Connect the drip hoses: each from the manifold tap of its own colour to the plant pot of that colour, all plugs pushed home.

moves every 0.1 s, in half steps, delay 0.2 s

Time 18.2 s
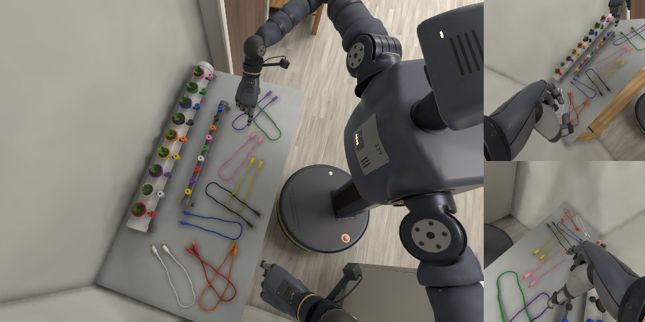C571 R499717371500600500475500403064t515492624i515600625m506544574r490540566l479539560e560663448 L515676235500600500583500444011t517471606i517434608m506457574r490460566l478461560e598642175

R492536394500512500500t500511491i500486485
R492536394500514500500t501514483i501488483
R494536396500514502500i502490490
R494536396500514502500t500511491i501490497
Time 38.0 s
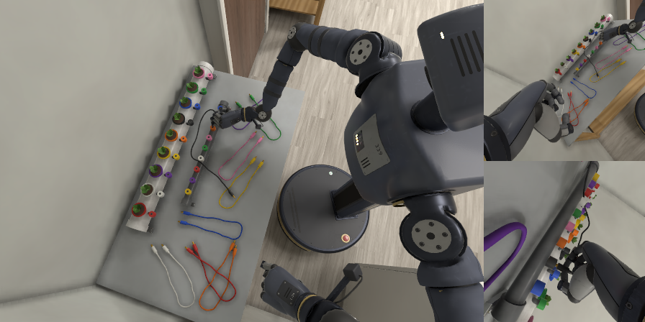C571 R456754393422517560439500421001t516536606i519557607m506545563r490543556l478542551e543689430 L515676235500600500583500444011t517471606i517434608m506457574r490460566l478461560e598642175

hold
hold
R504506502t502509496i502491495
R504502502t499500500i500499500
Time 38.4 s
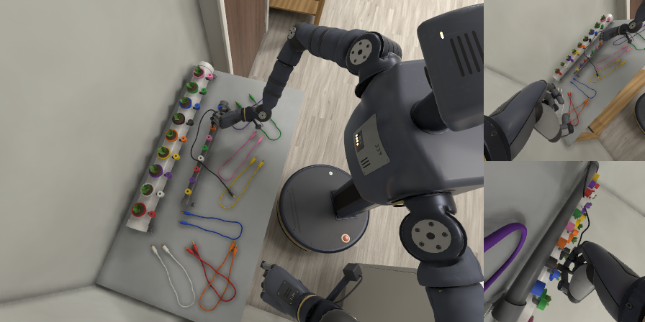C571 R456754393422517560439499421001t516536606i519557607m506545563r490543556l478542551e543689430 L515676235500600500583500444011t517471606i517434608m506457574r490460566l478461560e598642175

R504500502t500498500i500501500
R502496502t500497500i500502499
R500484502t500497500i500502499
R498474498t500498500
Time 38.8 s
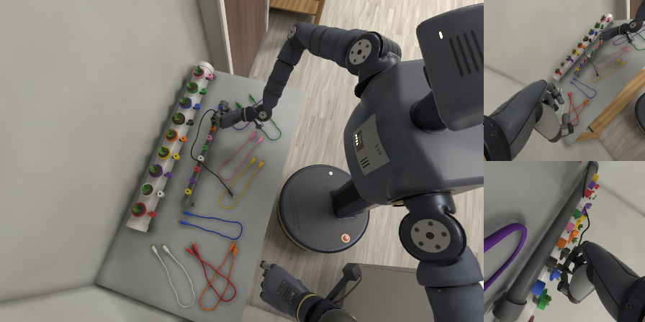C571 R457754393422518560439500421004t516533606i518560608m506545563r490543556l478542551e544689431 L515676235500600500583500444011t517471606i517434608m506457574r490460566l478461560e598642175

R498478498t500500499
Ri500501500m500499502r500499502l500499501
R500498500t501500500m500499506r500497503l501498503
Rt501503501i500497501m500499511r500497510l501498508
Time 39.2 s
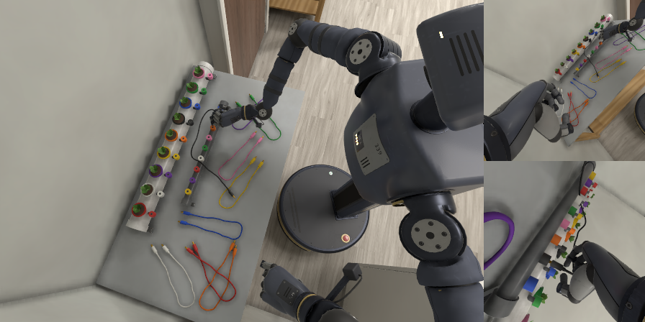C571 R457750393422518560439500421006t516532605i518561607m506545563r490543556l478542552e544687432 L515676235500600500583500444011t517471606i517434608m506457574r490460566l478461560e598642175

Rt501504501i500496501m500499509
Ri500496501r500500506
Rt500503500i500495500
Ri501495500
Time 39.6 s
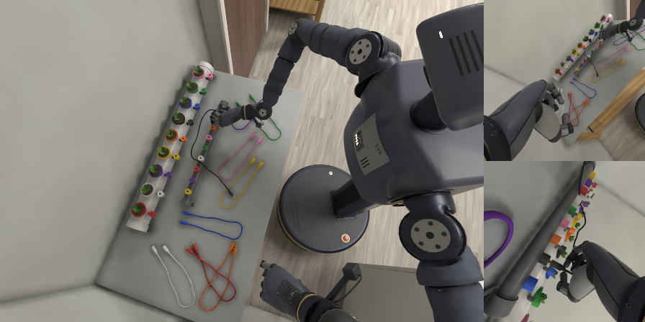C571 R457750393422517560439500421001t518535606i518558608m506543574r490540566l479539559e544687432 L515676235500600500583500444011t517471606i517434608m506457574r490460566l478461560e598642175

Rt500502500i501494500
Rt501501499i501496498
Rt501509494i502489493m500500498r500500498l500500498
Rt502517489i503483488m500500497r500500497
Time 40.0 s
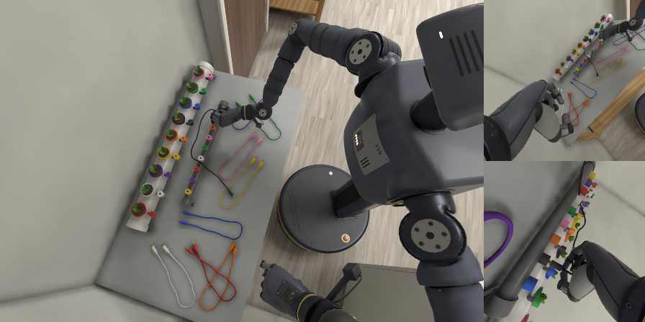C571 R457750393422517560439500421000t518536607i519555609m506543574r490540566l479540559e544687432 L515676235500600500583500444011t517471606i517434608m506457574r490460566l478461560e598642175

Rt503519488i504482486m500500497r500500497l501500497
Rt502518489i503482487m500500497r500500497
R502510502m500500497r500500497l501501498
R502516502i504483488m500500497r500500497l501500498
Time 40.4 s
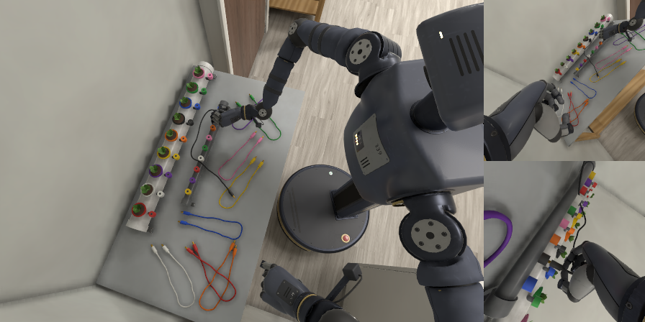C571 R457750393422517560439500421000t518538605i519553607m507543570r490540563l479540557e544687432 L515676235500600500583500444011t517471606i517434608m506457574r490460566l478461560e598642175

R504516502m500500497r500500497l500500498
R502516502
R502516504m500500497r500501497l500500498
hold
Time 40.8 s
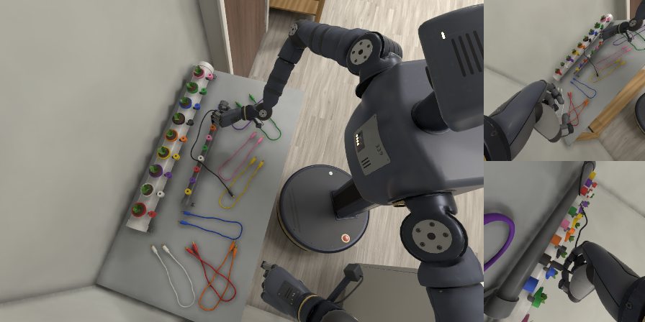C571 R457751393422517560439499421000t516538605i519553608m507543567r490540560l479540554e544687431 L516676234500600500583500444011t517471606i517434608m506457574r490460566l478461560e598642175

Rm500500497l500501498
hold
Rm500501499r500501499
R502520506
